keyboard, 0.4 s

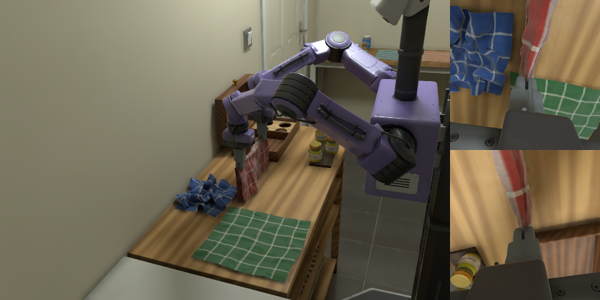R 94 698 1478, 0 100 -1, -91 0 41, 2. L 5 699 1281, 0 100 0, 91 0 -41, 2. Base. Camera 1642, -3 45 89, 100 7 0

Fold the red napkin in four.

R> d18 r3 s10 i1 j1 x2 L> d19 r2 s7 j1 x2
